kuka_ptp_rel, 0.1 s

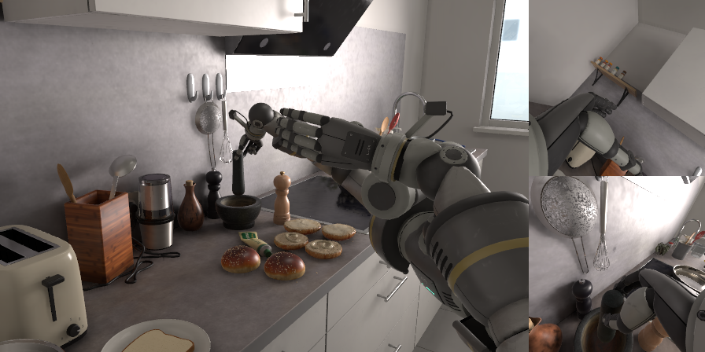R joints 19 97 51 85 47 -105 103, 573 -681 1151, 47 -21 -86, -40 -92 0, 28, tips 13 18 104, 21 59 105, 5 59 105, -9 36 47, -18 35 43. L joints 138 61 -43 135 -119 53 -43, 540 84 1356, 27 -96 4, -92 -27 -28, 81, tips 13 10 103, 18 -89 104, 3 -90 105, -11 -90 102, -24 -88 86. Torso joints 104. Camera 714 713 1443, -15 -96 -25, -99 16 0

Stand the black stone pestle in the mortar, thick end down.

R: PTP_REL {A1 0.00, A2 -0.26, A3 -0.12, A4 -0.18, A5 -0.35, A6 0.44, A7 0.03}
R: GRIP(13.6)
L: PTP_REL {A1 0.01, A2 0.06, A3 0.03, A4 0.02, A5 0.05, A6 -0.02, A7 -0.01}
